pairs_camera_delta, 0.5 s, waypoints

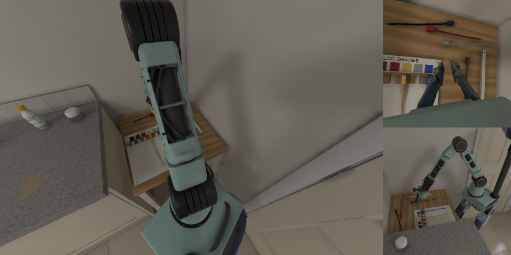R -182 -75 853, -5 24 97, 66 -72 21, 21. Base. Camera 692, 0 -65 -76

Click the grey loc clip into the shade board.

position x=-4 y=-42 z=+32 rotation rx=-13.9 ry=-4.6 rz=-28.6 | base forward=+0 left=+0 turn_left=+0.0
